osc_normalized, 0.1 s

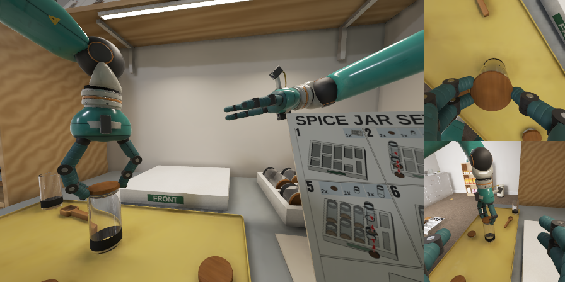R 517 -123 284, 0 98 -21, 100 -1 -1, 112, tips 0 -65 145, 12 64 147, -12 64 147. L 484 154 129, 0 3 -100, 54 -84 -2, 42, tips 0 28 144, 12 -32 146, -12 -31 146. Base. Camera 187 -13 235, 99 -14 -8, -14 -99 0

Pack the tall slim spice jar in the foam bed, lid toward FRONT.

[0.000, 0.000, 0.000, 0.000, 0.000, 0.000, -0.78, 0.000, 0.000, 0.000, 0.000, 0.000, 0.000, 0.000, 0.000, 0.000, -0.001, 0.002, 0.049, 0.000, 0.000, 0.000, 0.56, 0.000, 0.000, 0.000, 0.000, 0.000, 0.000, 0.000, 0.000, 0.000, 0.000, 0.000, 0.000]
